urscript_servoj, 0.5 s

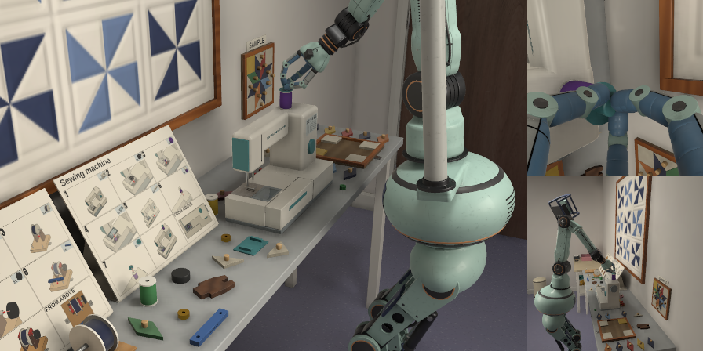R joints 26 -5 139 84 37 -68, 412 -45 328, 65 31 -69, 72 -54 44, 8, tips 0 -14 145, 4 2 141, -13 11 147. Torso joints 285. Base. Camera -349 1622 817, 41 -82 -39, -89 -45 0
servoj([0.4507, -0.0872, 2.4260, 1.4614, 0.6439, -1.1867])
rq_move(241)
set_thumb([0.000, -0.014, 0.145])
set_index([0.004, 0.002, 0.141])
set_middle([-0.013, 0.011, 0.147])
set_torso([0.285])
set_base([0.000, 0.000, 0.0000])

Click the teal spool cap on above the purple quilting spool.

servoj([0.4556, -0.0918, 2.4187, 1.4432, 0.6468, -1.1718])
rq_move(255)
set_middle([-0.012, 0.010, 0.147])
set_base([0.000, 0.000, 0.0002])
